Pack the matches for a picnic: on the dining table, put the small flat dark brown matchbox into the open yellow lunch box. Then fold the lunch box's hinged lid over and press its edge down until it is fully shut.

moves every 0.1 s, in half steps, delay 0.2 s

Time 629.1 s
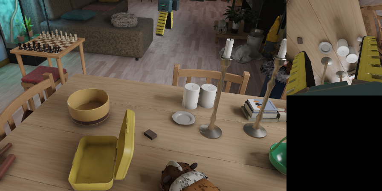C532 R523572487496600498537503593092e565540547

hold
B503500500
B511500500
B521501500
B532501500
B542501499
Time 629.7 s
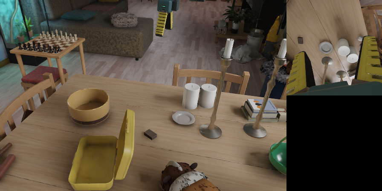C532 R522572485496600498537503593092e564540545

B551501499
B558501499
B563501499
B567502499
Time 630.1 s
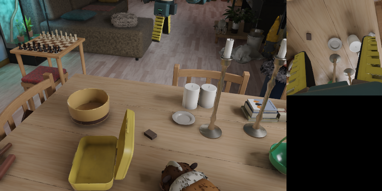C532 R518572467496600498537503593092e561540529

B568502499
B568502499
B566502499
B563501500
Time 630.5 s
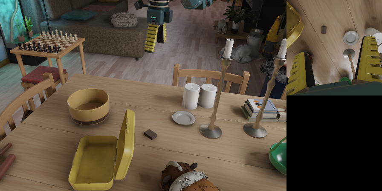C532 R511572439496600498537503593092e554540501

B557501500
B550502499
B542501499
B532501500
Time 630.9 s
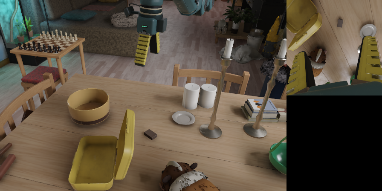C532 R505572413496600498537503593092e548540475

B520501500
hold
hold
hold
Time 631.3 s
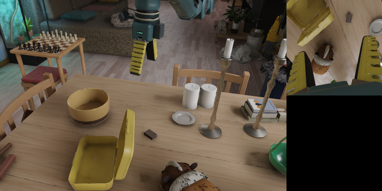C532 R503572401496600498537503593092e545540461

hold
hold
hold
R501506501500510497500
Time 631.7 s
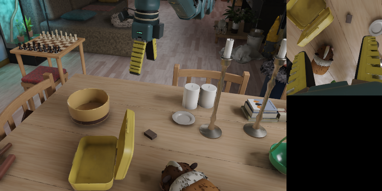C532 R503572402496600498537503593092e545540461

R501512504499520496500
R501518507500528494500
R501520510500534492500
R503522508500538492500
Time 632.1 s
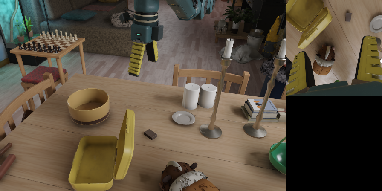C532 R503574402498600498546503589092e545540461

R503524508501538490500
R503524508503538492500
R501522507504538490500
R503522508506538492500
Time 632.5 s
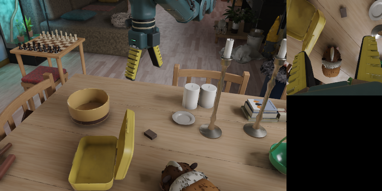C532 R504579404504600499569498573092e545542462

R503522508507538490500
R503522508508536489500
R501522507508536489500
R503522508508536489500
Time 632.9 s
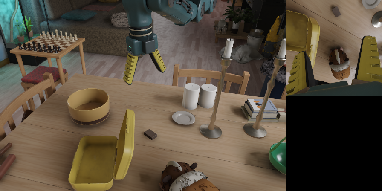C532 R504584406511599501586490550092e544543463

R503522508508536489500
R501520510511536489500
R503522508510536487500
R504522507510536487500
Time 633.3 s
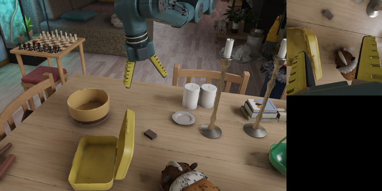C532 R505588408520598504595480525092e542543462

R501520507511534486500
R501520507511534486500
R501520507510534487500
R506522508510534484500
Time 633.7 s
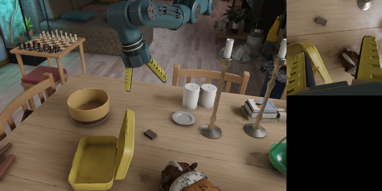C532 R505593409531595505595469497092e539544461

R504520507510536484500
R501518507510536484500
R501518507510534484470
R501520507510534484500
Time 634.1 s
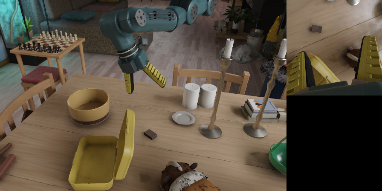C532 R506597411542591503587460470092e537544461

R503520506508534486500
R504520507508534486500
R503520508510534484500
R501520507510536484500
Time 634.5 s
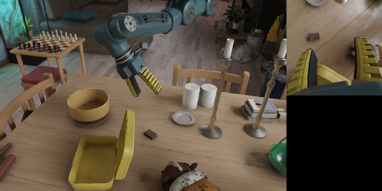C532 R507601412552585497571454447067e534545462

R500520506510536484500
R503520506510534484500
R503518506508534486500
R503518506508536486500
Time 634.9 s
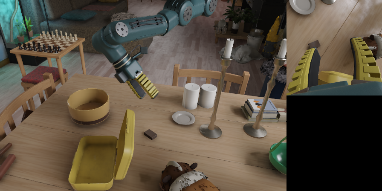C532 R507606414560579488549452427063e533546465

R501520507510536484500
R501520507511534486500
R501518507510534487500
R501520507508534486500
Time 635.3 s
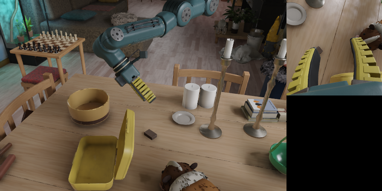C532 R507610415564573477523454414063e532548468

R501520507510536484500
R501520504510536484500
R503520506510534484500
R501520507510534484500
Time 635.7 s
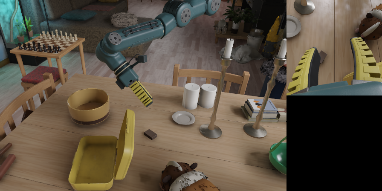C532 R508614416564569466495459409063e533549471

R500520506511534486500
R500520506513534484500
R501520507511534483500
R501520507511534483500
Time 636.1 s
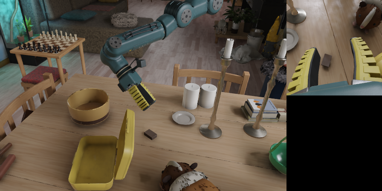C532 R508618418562565455468469410063e535550474

R501522507511534483500
R500520506510532482500
R501520507510532482500
R501520507510532482500
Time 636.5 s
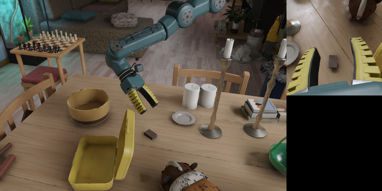C532 R508623419558561446443482420063e536551477

R501520507511530483500
R501514504508522486500
R500510503506516492500
hold
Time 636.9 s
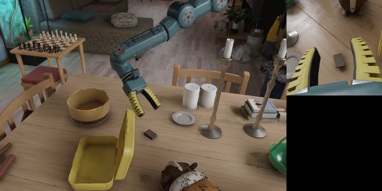C532 R509627421553558438425497434063e538552480

R500502500501502499500
hold
hold
hold
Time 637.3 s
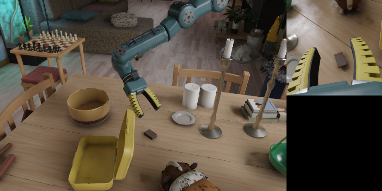C532 R508628421551557436422500438063e539552480

hold
R500504500
R500518500e508532506
R500534500e508550506
R501546501e506552503
R500546500e500546500
